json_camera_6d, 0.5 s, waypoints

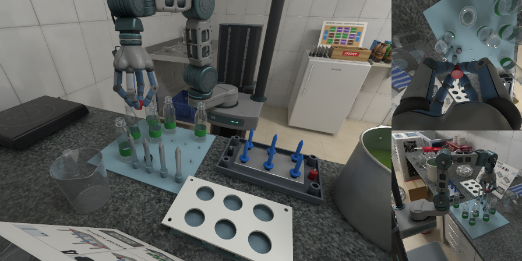R -179 -90 601, 0 92 39, 100 -1 3, 23, tips 0 -20 156, 21 0 157, 0 22 157, -20 0 156. Base. Camera 484, 1 -84 -55
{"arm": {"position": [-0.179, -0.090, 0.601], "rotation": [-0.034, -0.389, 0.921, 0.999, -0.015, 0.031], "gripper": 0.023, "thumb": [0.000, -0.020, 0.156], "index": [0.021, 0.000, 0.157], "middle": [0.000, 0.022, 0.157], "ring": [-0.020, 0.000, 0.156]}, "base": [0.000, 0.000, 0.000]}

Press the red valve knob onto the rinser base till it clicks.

{"arm": {"position": [-0.020, -0.072, 0.576], "rotation": [0.021, -0.406, 0.914, 0.999, -0.017, -0.031], "gripper": 0.008, "thumb": [0.000, 0.001, 0.144], "index": [-0.012, 0.000, 0.135], "middle": [0.000, -0.011, 0.135], "ring": [0.011, 0.000, 0.135]}, "base": [0.000, 0.000, 0.000]}
